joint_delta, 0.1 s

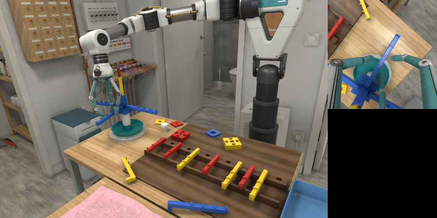R joints 83 62 -95 61 -79 73 -102, 614 -461 990, 11 14 -98, 18 -98 -12, 49, tips 0 -32 200, 27 15 200, -27 16 199. Torso joints 477. Base. Camera 1140 267 1339, -71 -59 -38, -61 79 -7

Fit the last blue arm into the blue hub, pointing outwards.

R513502504503497516504499t500500500i500501500m500500500 B500500500
